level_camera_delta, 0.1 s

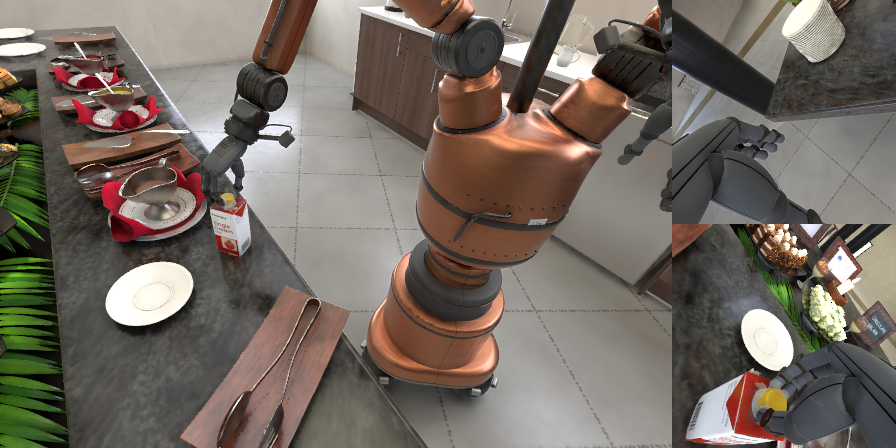R -186 422 565, 0 100 0, -71 0 -70, 20, tips 13 23 104, 18 55 105, 3 57 105, -11 51 102. L 382 206 353, 0 100 0, 10 0 100, 81, tips 13 10 103, 18 -89 104, 3 -89 105, -11 -90 102. Camera 564, 4 65 76, 100 -6 0

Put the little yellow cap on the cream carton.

R500501500500516500485t501513496i499493498m500494498r500500500 L500500500
